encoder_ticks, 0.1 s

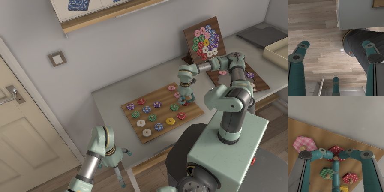R joints 79 70 -83 123 -130 108 55, 387 -350 818, 0 0 -100, -80 61 0, 17, tips 0 -16 132, 15 8 132, -15 8 132. L joints 96 56 -75 127 -122 131 -64, 375 252 959, 0 0 -100, 0 -100 0, 142, tips 0 82 147, 71 -41 147, -71 -41 147. Torso joints 263. Base. Camera -57 435 1781, 51 -50 -70, -78 -61 -14
2944,2848,1106,3442,574,3275,2672,17,0,-16,132,15,8,132,-15,8,132,3146,2681,1195,3492,660,3534,1322,142,0,82,147,71,-41,147,-71,-41,147,263,0,0,2048

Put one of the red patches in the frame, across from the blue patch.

2944,2848,1106,3442,574,3276,2672,10,0,-12,132,11,6,132,-11,6,132,3146,2681,1195,3492,660,3534,1322,142,0,82,147,71,-41,147,-71,-41,147,263,0,0,2048
